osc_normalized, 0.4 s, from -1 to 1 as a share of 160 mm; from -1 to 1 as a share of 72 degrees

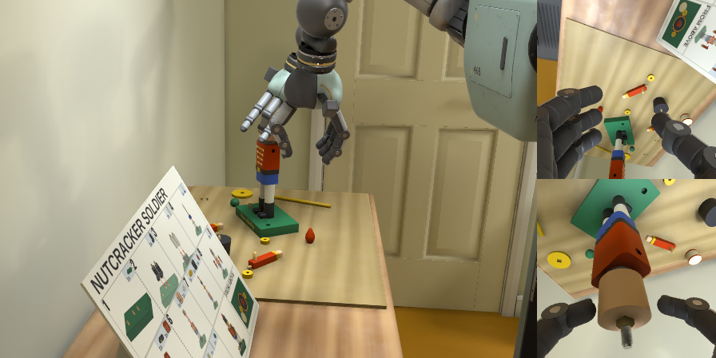R 551 -199 237, 40 -10 -91, 40 91 8, 51, tips 0 -35 131, 23 99 132, 0 34 132, -23 102 130. L 516 179 302, 3 -24 -97, 100 9 1, 45, tips 0 33 145, 23 -30 146, 0 -30 146, -23 -30 146. Base. Camera 668 1179 590, -8 -94 -32, -100 8 2

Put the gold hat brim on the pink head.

[0.032, -0.163, 0.120, 0.025, 0.023, -0.045, 0.03, 0.000, -0.028, 0.037, 0.000, 0.008, -0.008, 0.000, 0.032, 0.044, 0.000, 0.007, -0.007, 0.000, 0.000, 0.000, 0.000, 0.000, 0.000, 0.29, 0.000, 0.000, 0.000, 0.000, 0.000, 0.000, 0.000, 0.000, 0.000, 0.000, 0.000, 0.000, 0.000, 0.000, 0.000]
